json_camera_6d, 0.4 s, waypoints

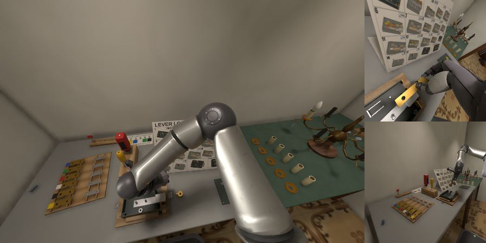R -100 255 522, -20 61 77, 90 -20 39, 6, tips 13 28 105, 13 55 105, 5 38 53, -8 36 47. Base. Camera 1510, 0 -73 -68
{"arm": {"position": [-0.100, 0.255, 0.522], "rotation": [-0.393, -0.770, 0.503, 0.898, -0.201, 0.392], "gripper": 0.006, "thumb": [0.013, 0.028, 0.105], "index": [0.013, 0.055, 0.105], "middle": [0.005, 0.038, 0.053], "ring": [-0.008, 0.036, 0.047]}, "base": [0.000, 0.000, 0.000]}

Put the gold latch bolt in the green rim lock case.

{"arm": {"position": [-0.111, 0.297, 0.584], "rotation": [-0.375, -0.766, 0.522, 0.899, -0.164, 0.406], "gripper": 0.000, "thumb": [0.015, 0.041, 0.101], "index": [0.015, 0.043, 0.101], "middle": [0.005, 0.038, 0.053], "ring": [-0.008, 0.036, 0.047]}, "base": [0.000, 0.000, 0.000]}
